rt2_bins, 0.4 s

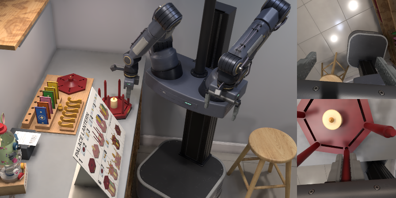R 263 -235 93, 3 -6 -100, -86 -51 0, 12. L 343 285 310, 0 0 -100, 0 -100 0, 110. Base. Camera 1508 696 1292, -66 -43 -62, -58 82 5

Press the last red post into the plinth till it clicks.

0 129 127 128 128 128 128 255 128 128 128 128 128 128 0 128 128 128
